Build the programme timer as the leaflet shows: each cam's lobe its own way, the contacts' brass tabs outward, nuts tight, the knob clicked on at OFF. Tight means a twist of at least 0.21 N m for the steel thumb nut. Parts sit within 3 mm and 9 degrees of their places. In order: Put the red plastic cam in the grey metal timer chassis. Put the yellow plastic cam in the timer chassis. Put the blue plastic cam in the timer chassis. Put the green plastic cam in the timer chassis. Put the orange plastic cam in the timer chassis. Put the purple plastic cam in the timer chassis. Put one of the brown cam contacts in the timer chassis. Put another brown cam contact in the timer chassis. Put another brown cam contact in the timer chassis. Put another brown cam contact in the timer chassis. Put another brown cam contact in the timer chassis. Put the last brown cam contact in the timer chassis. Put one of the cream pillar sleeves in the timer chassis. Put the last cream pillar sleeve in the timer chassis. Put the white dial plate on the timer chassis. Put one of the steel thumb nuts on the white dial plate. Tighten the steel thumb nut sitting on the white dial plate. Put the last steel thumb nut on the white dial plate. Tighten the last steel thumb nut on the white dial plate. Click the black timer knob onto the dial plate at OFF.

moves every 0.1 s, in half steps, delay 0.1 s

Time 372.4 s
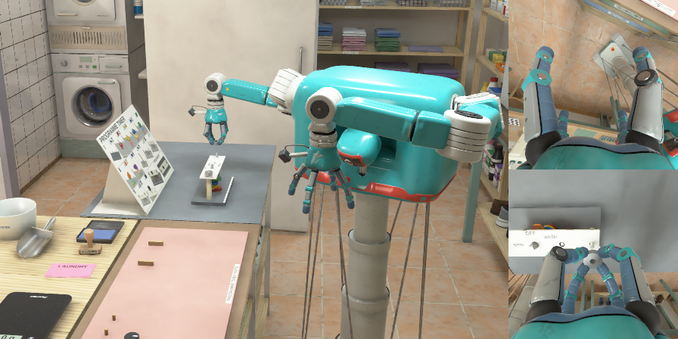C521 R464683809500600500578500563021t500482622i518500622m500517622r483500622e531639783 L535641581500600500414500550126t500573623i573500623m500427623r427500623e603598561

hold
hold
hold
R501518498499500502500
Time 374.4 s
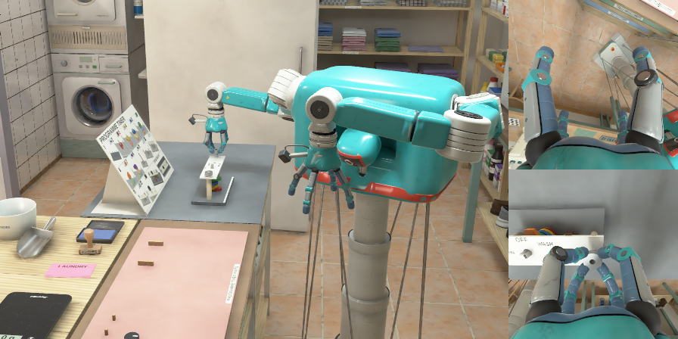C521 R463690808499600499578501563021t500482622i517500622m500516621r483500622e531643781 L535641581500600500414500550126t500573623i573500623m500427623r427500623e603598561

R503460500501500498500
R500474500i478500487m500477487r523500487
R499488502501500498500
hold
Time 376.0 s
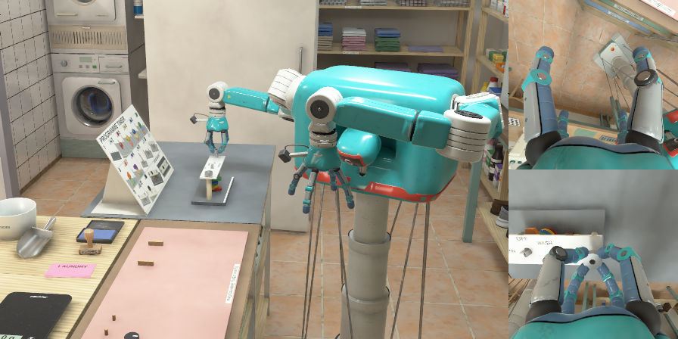C521 R464691809497600496578505562021t500482622i517500622m500516622r483500622e531643781 L535641581500600500414500550126t500573623i573500623m500427623r427500623e603598561

R499512502
R500506500
hold
Rt500517491m500476485r524500486
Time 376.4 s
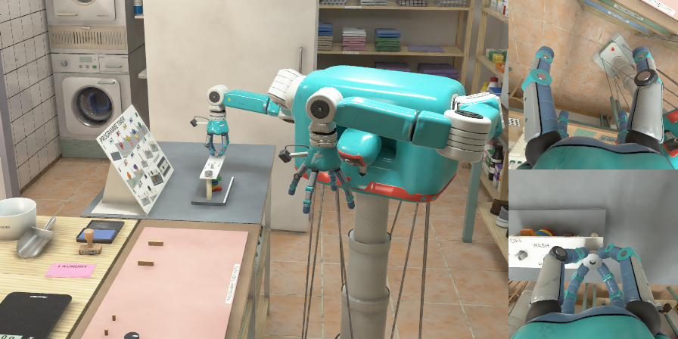C521 R464693809497600496578505563021t500482622i517500622m500516622r483500622e531644780 L535641581500600500414500550126t500573623i573500623m500427623r427500623e603598561

hold
R500500500499504502500
R500500500499528502500
R500498500500558500500e499518492
R498498499500588500500
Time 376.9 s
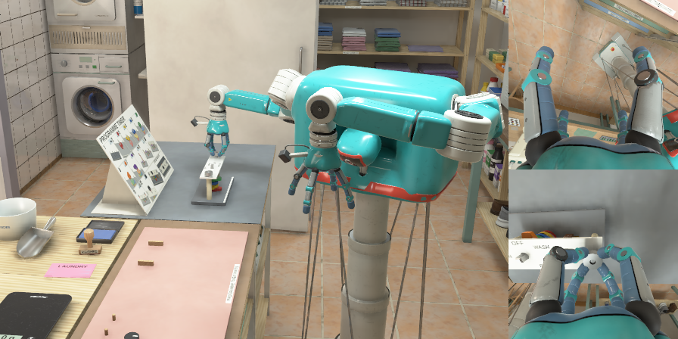C521 R464694809496600496583506556021t500482622i517500622m500516622r483500622e532645780 L535641581500600500414500550126t500573623i573500623m500427623r427500623e603598561

R498498499499608502500e497534482
R498498499499616502500
R498498499500618500500e491536479
R498498499500618500500
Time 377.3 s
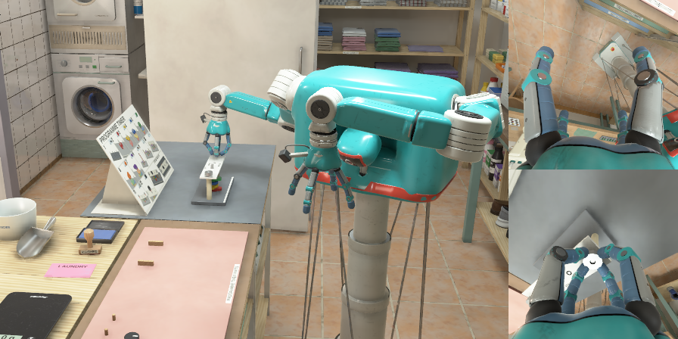C521 R464694808494600499599506485021t500482622i517500622m500516622r483500622e531651777 L535641581500600500414500550126t500573623i573500623m500427623r427500623e603598561

R497498500500616503500e483536477
R497498500500616503500
R497498500500618500500e482518487
R497498500500618500500e492498503
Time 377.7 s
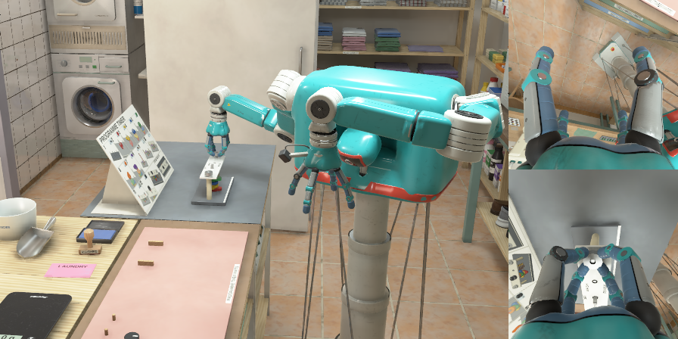C521 R464694808495600504551506414021t500482622i517500622m500516622r483500622e528659772 L535641581500600500414500550126t500573623i573500623m500427623r427500623e603598561

R497498500499616502500e497490510
R497498500499616502500e497486510
R497498500499618502500e494484510
R497498500499618502500e494486510
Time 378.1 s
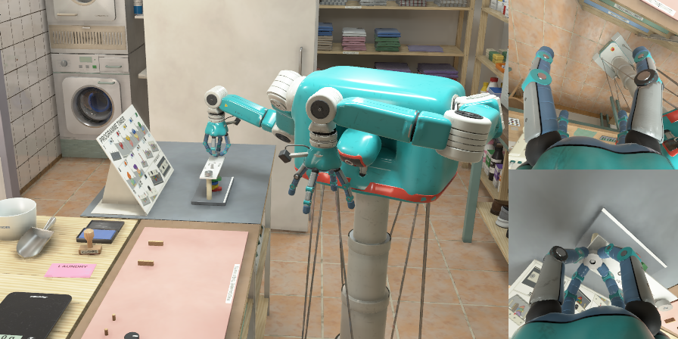C521 R464694808500600506467506406021t500482622i518500622m500516622r483500622e527657773 L535641581500600500414500550126t500573623i573500623m500427623r427500623e603598561

R497498500500616500500t500516492i478501488r523501487e491490508
R497498503500616500500
R497498503499614502500t500512494i483501492m500481490r518501491
R497498503500598503500t500504498i494500497m500493497r506500497
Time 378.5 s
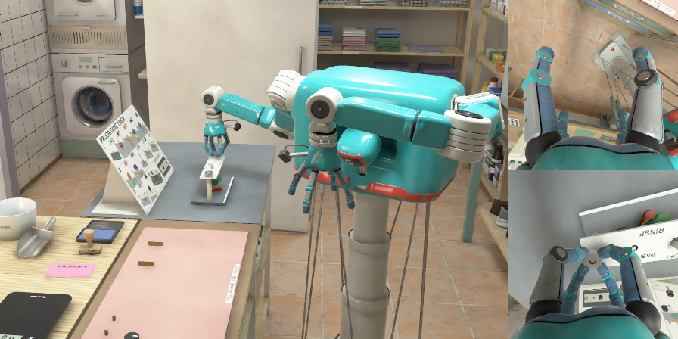C521 R464694808505600504406506465021t500482622i518500622m500516621r483500622e524656774 L535641581500600500414500550126t500573623i573500623m500427623r427500623e603598561

R499498502500570503500t500499500i501500500m500501500r499500500
R500496503498516506500t500498500i502500500m500502500r498500500
R502494501497460510500t500498500i503500500m500503500r497500500
R503494500498418509500t500497500i503500500m500504500r497500500
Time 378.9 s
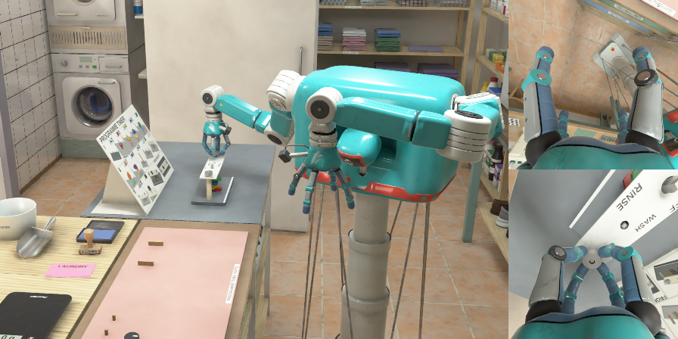C521 R464694808504600500401504512025t500479623i520500622m500518622r481500622e521659772 L535641581500600500414500550126t500573623i573500623m500427623r427500623e603598561

R504496501500398503500t500498499
R502498501500390500500i502500500m500504500r497500500
R500498500498390499500t500499500i503500500m500504501r497500500
R500496500501390498500t500498501i503500501m500504501r497500501e513472516
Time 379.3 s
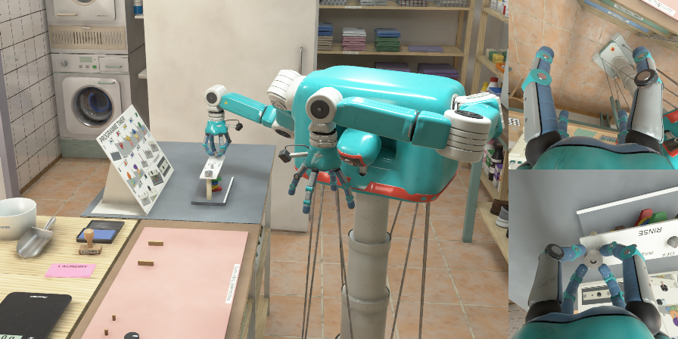C521 R464693808500600500417500445031t500476622i522500622m500521622r478500622e527653776 L535641581500600500414500550126t500573623i573500623m500427623r427500623e603598561

R502496501501390498500
R500498500500388500500r498500501
R500498500500388500500e510472513
R503498500500390500500
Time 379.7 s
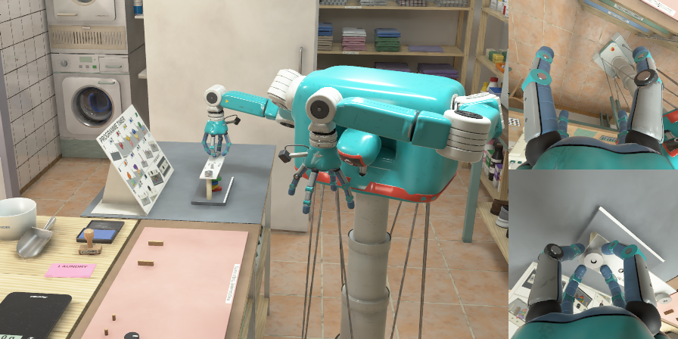C521 R464693808500600500485500401037t500475623i525500623m500525623r475500623e530646779 L535641581500600500414500550126t500573623i573500623m500427623r427500623e603598561

R500496500500390500500e502492504
R500496500500390500500m500501500e499498502
R500498500501390498500e498504499
R502498501501388498500e502498501
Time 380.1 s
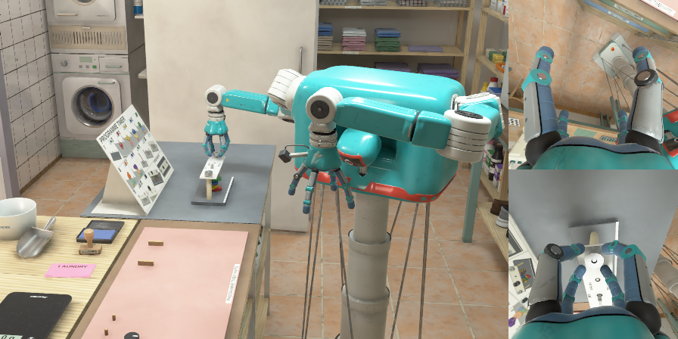C521 R464693808500600500562500422037t500475623i525500623m500525623r475500623e531644781 L535641581500600500414500550126t500573623i573500623m500427623r427500623e603598561

R500498500500388500500e498504499
R502496501500390500500e500498500
R502498501500390500500e501502498
R502496501501388498500e502498501
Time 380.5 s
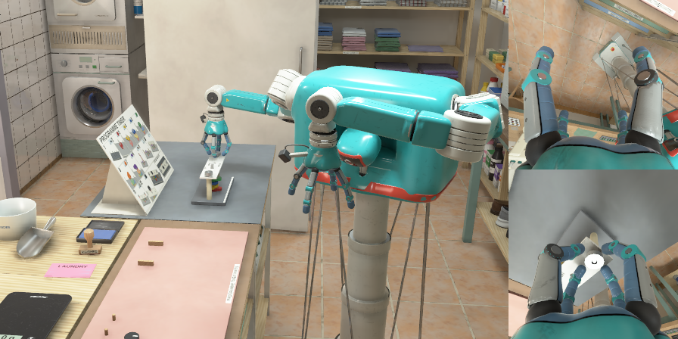C521 R464693808500600500600500494038t500475623i525500623m500526623r475500623e531644781 L535641581500600500414500550126t500573623i573500623m500427623r427500623e603598561

R500498500501388498500e498504499
R500496500500388500500e500498500
R500498500500390500500e498502499
R502496501501390498500e502498501
